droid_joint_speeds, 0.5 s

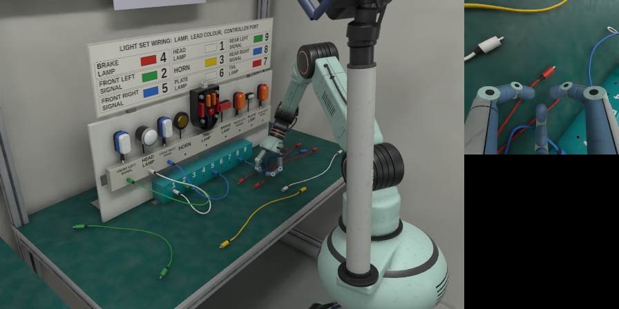R joints 35 43 94 37 60 -87, 423 -188 36, 4 51 -86, 90 36 26, 25, tips 0 -20 132, 18 10 133, -18 10 133. Torso joints 254. Base. Camera -292 937 774, 54 -71 -44, -79 -62 2

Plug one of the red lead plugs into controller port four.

[-0.09, -0.02, 0.17, 0.08, -0.15, -0.10, 0.82, 0.000, 0.000, 0.000, 0.000, 0.000, 0.000, 0.000, 0.000, 0.000, 0.000, 0.000, 0.000, 0.000]
